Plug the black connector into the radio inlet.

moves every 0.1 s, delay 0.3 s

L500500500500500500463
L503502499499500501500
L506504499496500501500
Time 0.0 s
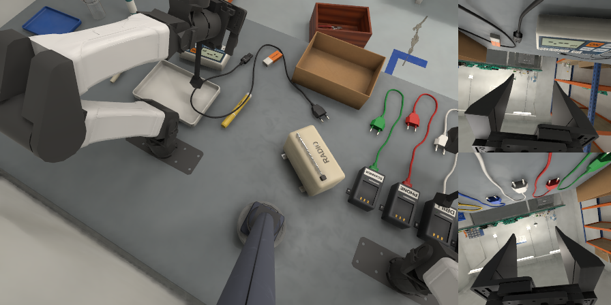C566 R622618313536535586408498540075 L493619388546547576416495554075

L511507498492502503500
L516509497488505505500
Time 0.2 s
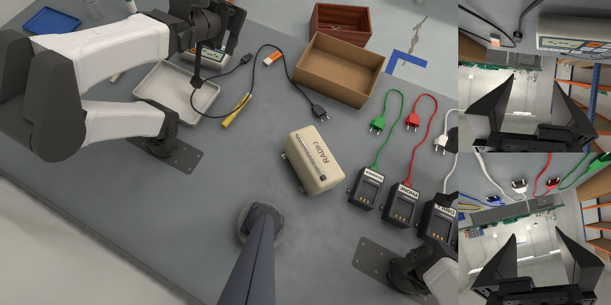C566 R622618313536535586408498540075 L493619388546547576416495554064

L520512497486508507500
L522517498484510509500
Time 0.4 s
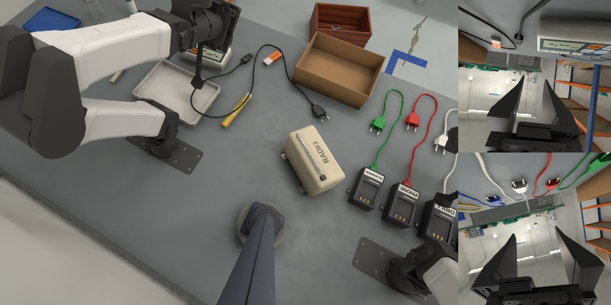C566 R622618313536535586408498540075 L494620388545549574416496554038

L521520500484510509500
L518521502486509509500
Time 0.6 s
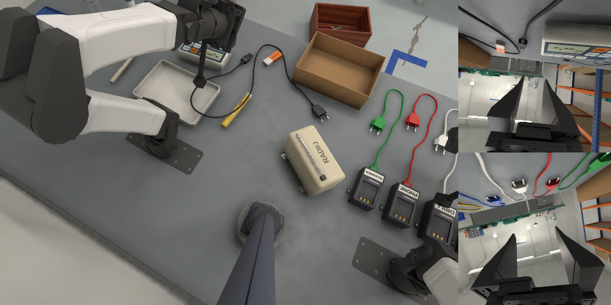C566 R622618313536535586408498540075 L498622387546558567419497558038

L515520504490507506500
L512518506494505504500
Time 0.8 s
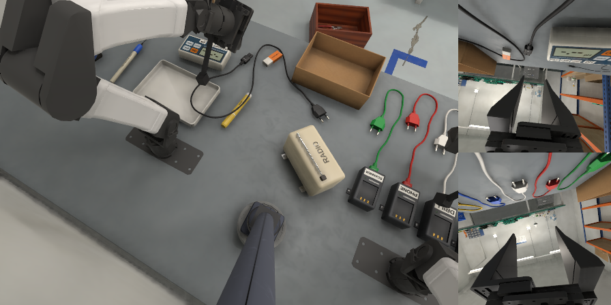C566 R622618313536535586408498540075 L502626387547566558423498563038

L507517504496502503500
L503516501497500502500
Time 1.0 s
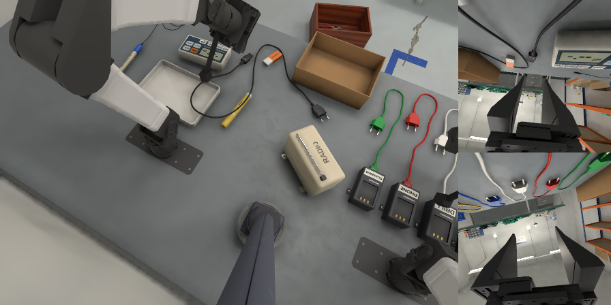C566 R622618313536535586408498540075 L505629388546572552425499567038

L501511499
L500507499499499500500
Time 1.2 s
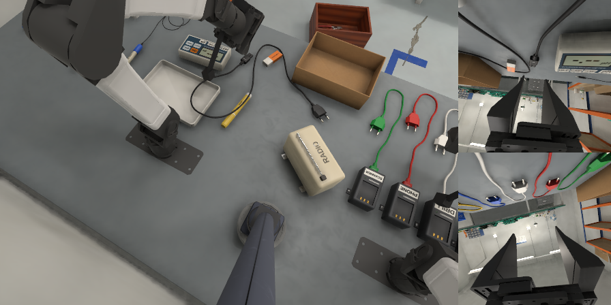C566 R622618313536535586408498540075 L506632389545574549426500568038

L500506498
L500505498499500501500
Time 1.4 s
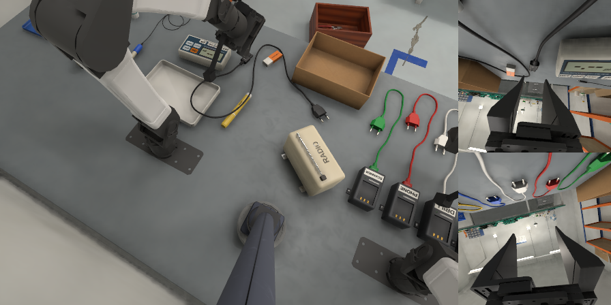C566 R622618313536535586408498540075 L506634389545575549426500567038

hold
hold
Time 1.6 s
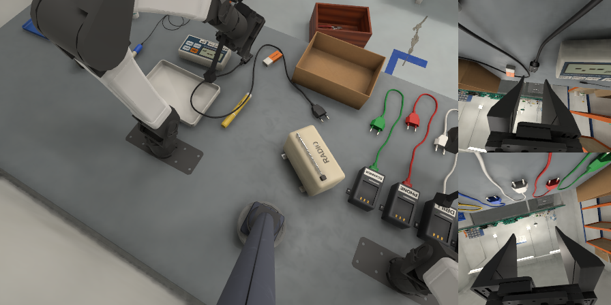C566 R622618313536535586408498540075 L506635389545575549426500567038

L500503499
L504506503502500499500
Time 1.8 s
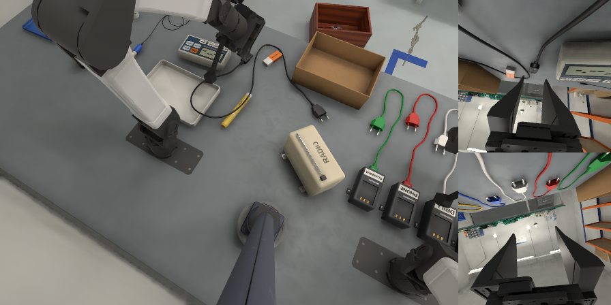C566 R622618313536535586408498540075 L506635389544575548426500567038

L508509507503499497500
L509514507503499497500
L507518504
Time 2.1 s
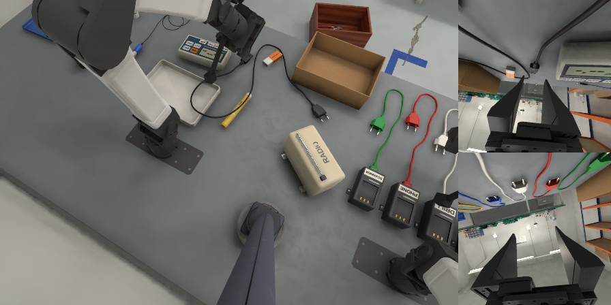C566 R622618313536535586408498540075 L506635389544575548426500567038

L503519499500500500500
L500517497499500501500
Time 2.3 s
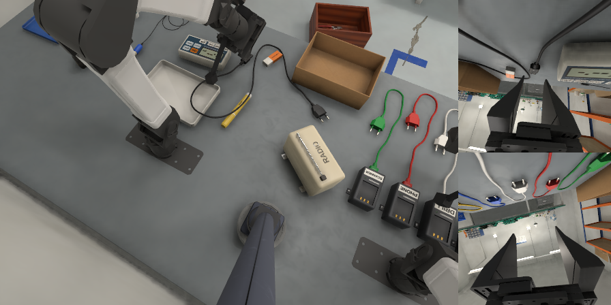C566 R622618313536535586408498540075 L507636390545574550426500567038

L499512496498500501500
L499508497
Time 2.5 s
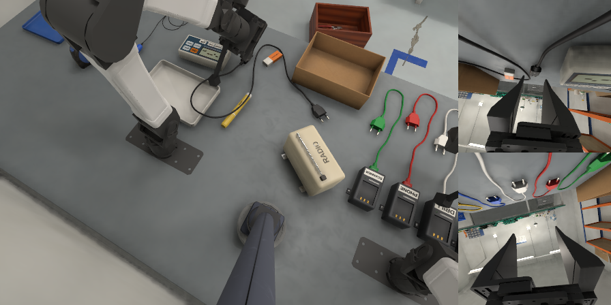C566 R622618313536535586408498540075 L509640391546572551426500567038

hold
L500503497
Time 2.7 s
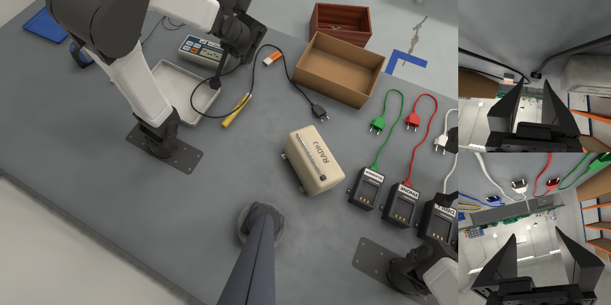C566 R622618313536535586408498540075 L509642390546573551426500567038

hold
hold
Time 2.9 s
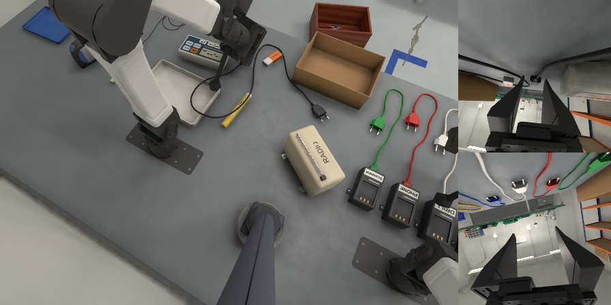C566 R622618313536535586408498540075 L509643390546573550426501567038

L499503498499500501462
hold
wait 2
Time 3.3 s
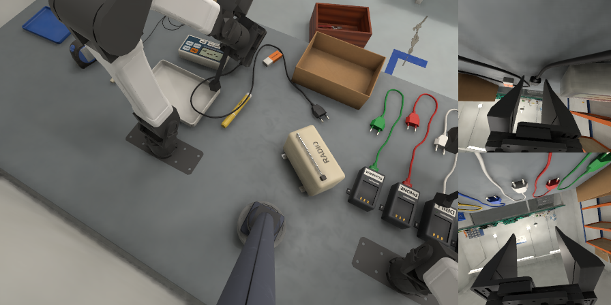C566 R622618313536535586408498540075 L509643390546573550426501567038

L500501498
L500499497497500502500
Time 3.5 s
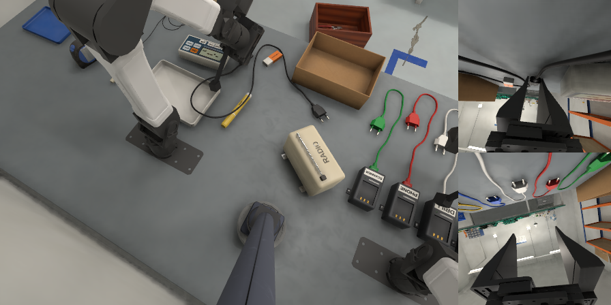C566 R622618313536535586408498540075 L509643390546573550426501567019

L503490496497501502500
L510478496498504501500
L518467493501513499500
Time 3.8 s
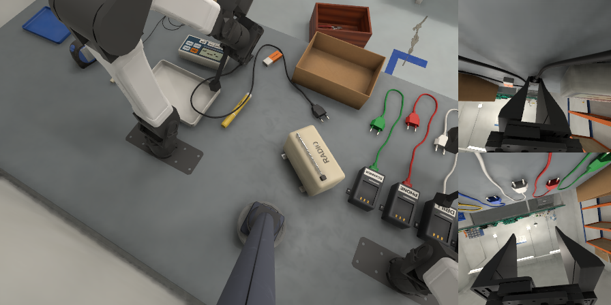C566 R622618313536535586408498540075 L509643390546574550426501567019

L523460489504524496500
L523461483505533494500
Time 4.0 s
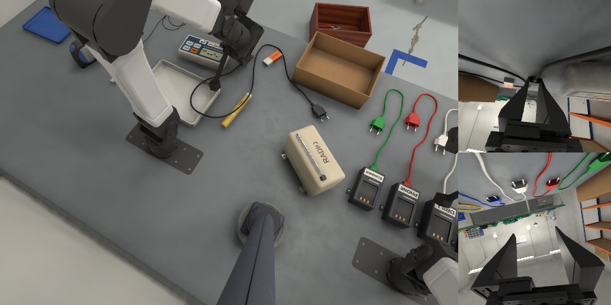C566 R622618313536535586408498540075 L509642389545576548426501567019

L519465478505536493500
L515471474505537493500
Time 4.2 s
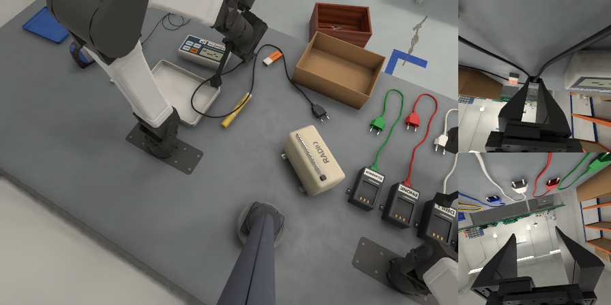C566 R622618313536535586408498540075 L512637388549575544432501573019

L511475471504535494500
L509479469503535495500
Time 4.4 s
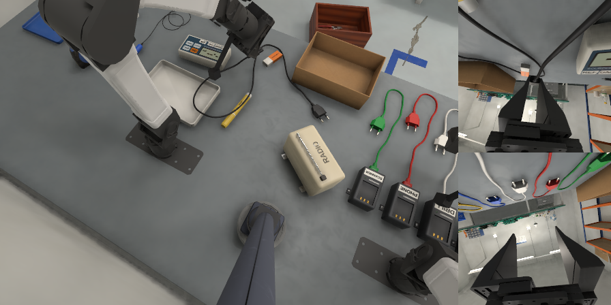C566 R622618313536535586408498540075 L516630385559572535448501585019

L509483467501535496500
L508487466501535497500
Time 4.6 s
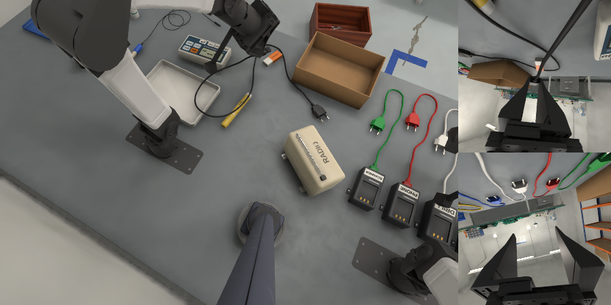C566 R622618313536535586408498540075 L518626380569569523468501595019

L508489467501534498500
L508492466501535499500
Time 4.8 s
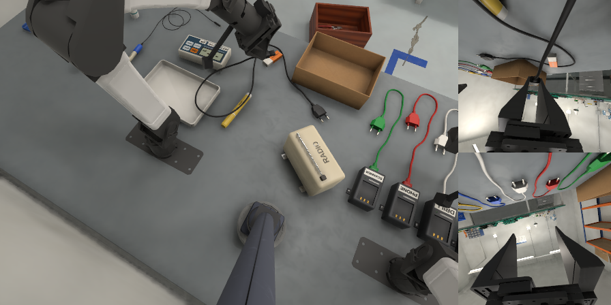C566 R622618313536535586408498540075 L519624375572568512483501599019

L508495466501535500500
L507498467502534501500
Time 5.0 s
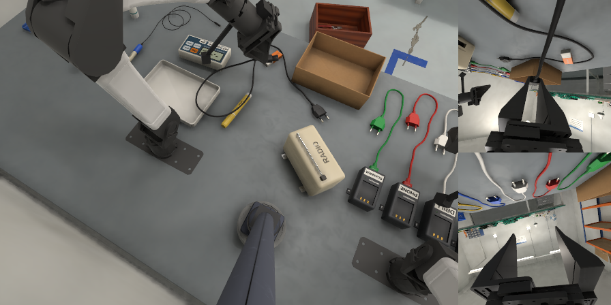C566 R622618313536535586408498540075 L521621368574566493509500600019

L507501468503534501500
L507505469504535502500
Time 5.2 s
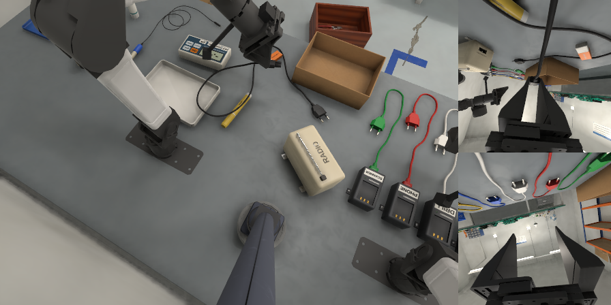C566 R622618313536535586408498540075 L521620364573566482524500597019

L507509472505535503500
L509513474506535504500
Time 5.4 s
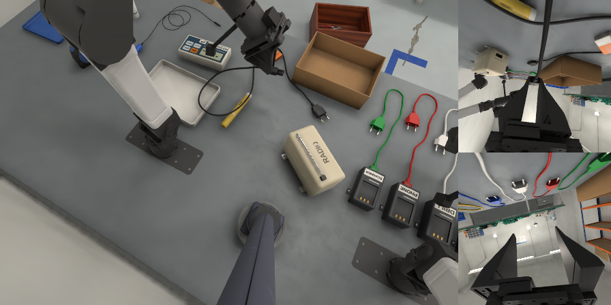C566 R622618313536535586408498540075 L523620357565567466548499588019

L511517476507534503500
L513523478506530502500
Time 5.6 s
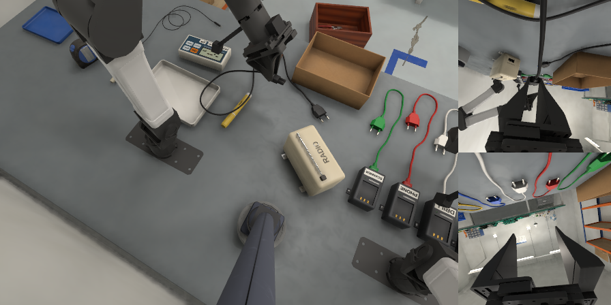C566 R622618313536535586408498540075 L524621352556569455565497576019

L513530480505524501500
L511532482503516501500
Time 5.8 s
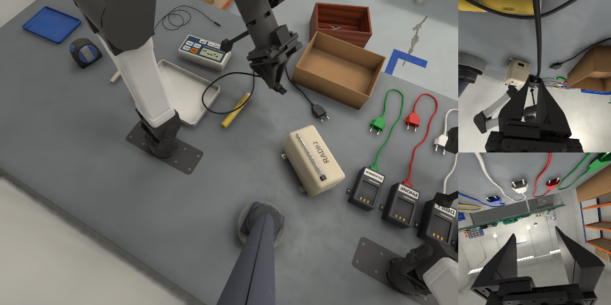C566 R622618313536535586408498540075 L525624347545572447579497562019

L508530484501508501500
L504526487499502502500
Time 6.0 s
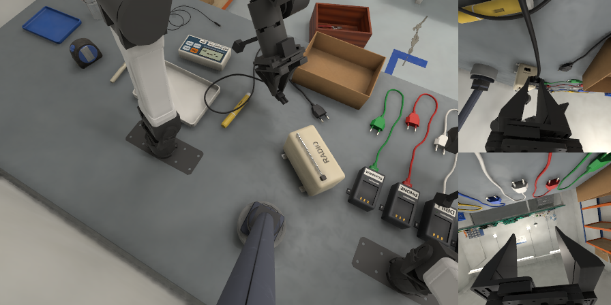C566 R622618313536535586408498540075 L527628343534574443588495547019

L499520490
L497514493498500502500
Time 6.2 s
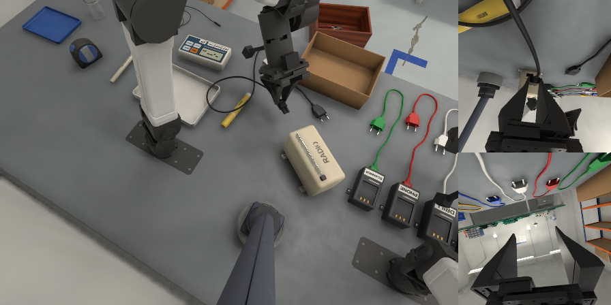C566 R622618313536535586408498540075 L530633340529575441592495539019

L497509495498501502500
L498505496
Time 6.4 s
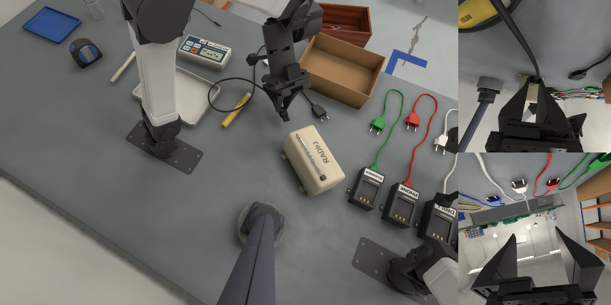C566 R622618313536535586408498540075 L530637338528575441592496538019

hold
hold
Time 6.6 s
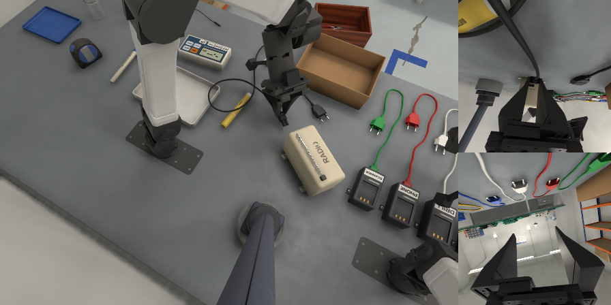C566 R622618313536535586408498540075 L530639338527575440592497538019

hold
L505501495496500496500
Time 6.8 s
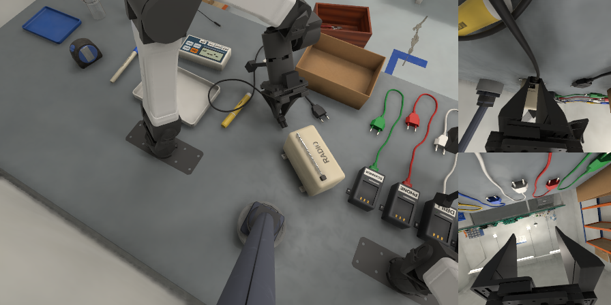C566 R622618313536535586408498540075 L529639337527575440592498538019

L509500492492501493500
L511501485490501492500
L509502483491501494500
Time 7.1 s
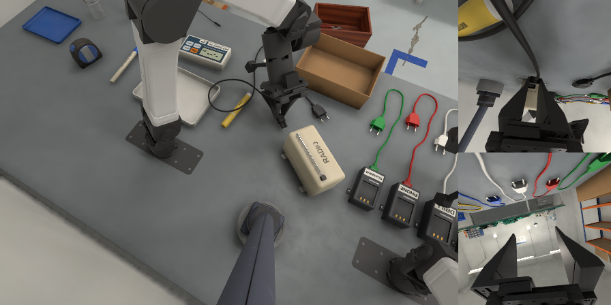C566 R622618313536535586408498540075 L529640337527575440592498538019

L507502484494500496500
L505501485
